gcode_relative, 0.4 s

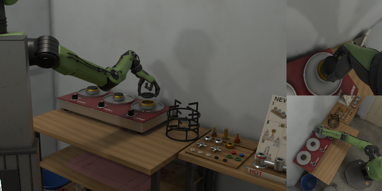R 467 -657 958, 0 0 -100, -30 -95 0, 71, tips 16 3 125, 24 89 125, 6 90 125, -10 43 55. Base. Camera -1438 -285 1559, 94 -17 -30, -17 -98 2

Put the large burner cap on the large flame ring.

G91 G1 X-0.6 Y-0.9 Z-5.9 A-0.4 B0.1 C0.8 S56.3
